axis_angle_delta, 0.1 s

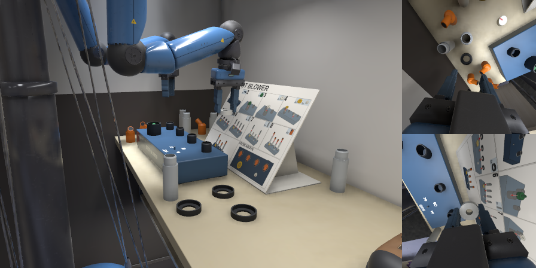R 356 -285 191, 4 8 -100, 86 -51 0, 44. L 502 130 196, 0 0 -100, -91 -41 0, 54. Base. Camera -394 -816 330, 74 63 -24, 65 -76 1

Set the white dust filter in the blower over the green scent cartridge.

right position: -0.5 5.2 -0.5; rotation: 0.46 -0.53 -0.71 0.7; gripper: 4.0
left position: 0.0 0.0 0.0
base: 0.0 0.0 0.0
